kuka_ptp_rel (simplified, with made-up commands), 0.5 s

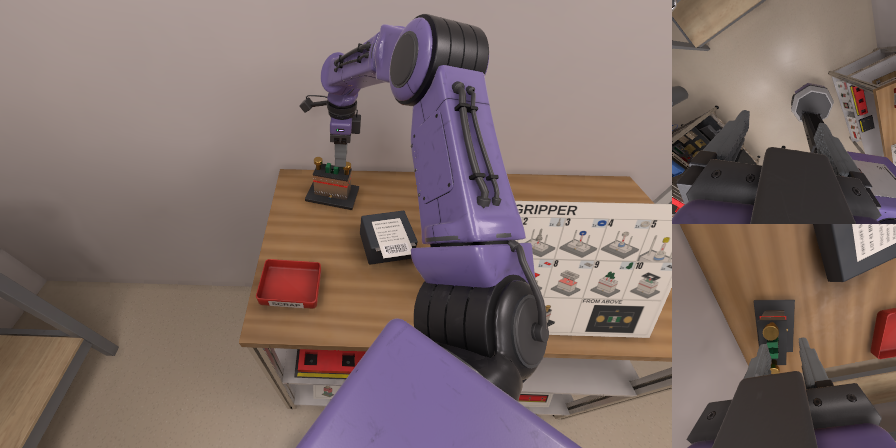R joints 136 36 -15 67 4 -73 136, 512 -578 172, -1 1 -100, -58 82 1, 42. L joints 170 -8 -42 81 53 -118 1, 403 426 509, 0 0 -100, 0 -100 0, 94. Torso joints 807. Base. Head -50 49. Camera 100 -61 669, 41 -50 -76, -77 -64 0

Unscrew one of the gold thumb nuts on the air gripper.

R: PTP_REL {A1 -1.57, A2 0.37, A3 0.09, A4 -2.08, A5 1.13, A6 -0.82, A7 0.65}
L: PTP_REL {A1 0.00, A2 -0.12, A3 0.09, A4 -0.01, A5 0.07, A6 -0.06, A7 0.15}
SET_base({forward -0.4, left 0.0, turn_left 0.00})
